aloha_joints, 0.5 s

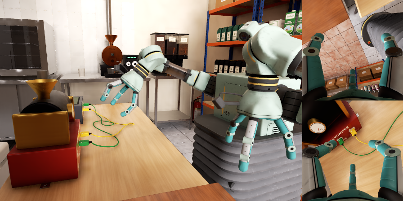R joints 115 31 -94 109 -141 106 27, 581 -126 1018, 64 -7 -76, -73 -34 -59, 89, tips 0 -52 146, 45 26 147, -45 26 147. L joints 106 64 -70 127 -121 146 -79, 332 307 986, 0 0 -100, 0 -100 0, 142, tips 0 82 147, 71 -41 147, -71 -41 147. Torso joints 223. Base. Camera 724 638 1209, -35 -91 -22, -93 36 1
[1.842, 1.123, -1.221, 2.217, -2.117, 2.552, -1.385, 1.00, 0.000, 0.082, 0.147, 0.071, -0.041, 0.147, -0.071, -0.041, 0.147, 2.002, 0.533, -1.644, 1.910, -2.462, 1.844, 0.471, 0.63, 0.000, -0.052, 0.146, 0.045, 0.026, 0.147, -0.045, 0.026, 0.147, 0.223, 0.000, 0.000, 0.000]

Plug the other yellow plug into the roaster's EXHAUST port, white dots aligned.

done
